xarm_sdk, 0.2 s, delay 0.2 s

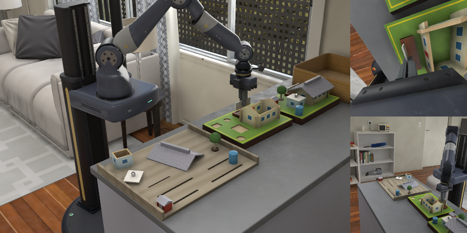R 488 330 77, 3 1 -100, 98 -18 2, 3. Base. Camera 1328 -1075 822, -59 68 -44, 76 64 -3
arm.set_servo_cartesian([488.5, 329.6, 76.6, 178.6, -1.1, 79.4])
arm.set_gripper_position(21)
base.move(0.0, 0.0, 0.0)

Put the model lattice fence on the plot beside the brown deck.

arm.set_servo_cartesian([487.1, 330.0, 68.3, 175.9, -3.3, 79.2])
arm.set_gripper_position(0)
base.move(0.0, 0.1, 0.0)
